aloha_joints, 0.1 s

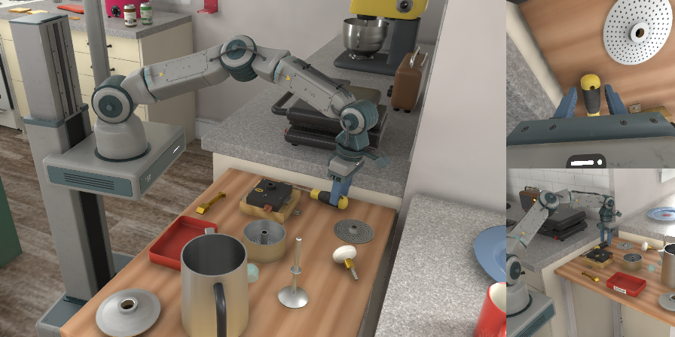R joints -14 65 -48 56 45 79 -5, 713 -65 875, -8 4 -100, -36 -93 -1, 46. Torso joints 483. Base. Camera 737 -1060 1493, -22 84 -49, 96 26 3
[-0.239, 1.142, -0.842, 0.986, 0.780, 1.383, -0.094, 0.42, 0.483, 0.000, 0.000, 0.000]

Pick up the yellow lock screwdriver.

[-0.254, 1.149, -0.837, 1.028, 0.785, 1.326, -0.104, 0.42, 0.482, 0.000, 0.000, 0.000]
